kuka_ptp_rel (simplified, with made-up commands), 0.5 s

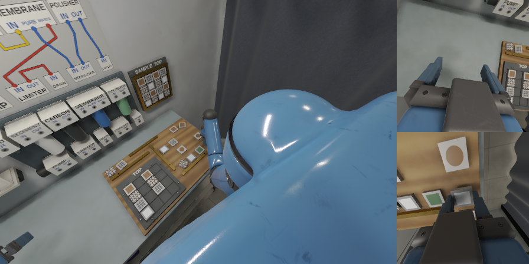R joints 41 15 92 0 -106 -40, 415 -505 52, 0 0 -100, -1 -100 0, 47. L joints 22 7 137 14 -109 -13, 491 330 267, 60 0 -80, 0 -100 0, 94. Torso joints 740. Base. Camera 82 -56 820, 43 -46 -77, -73 -68 0

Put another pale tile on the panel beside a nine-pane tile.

R: PTP_REL {A1 -6.11, A2 -6.68, A3 11.52, A4 0.01, A5 -4.86, A6 6.10}
R: GRIP(37.0)
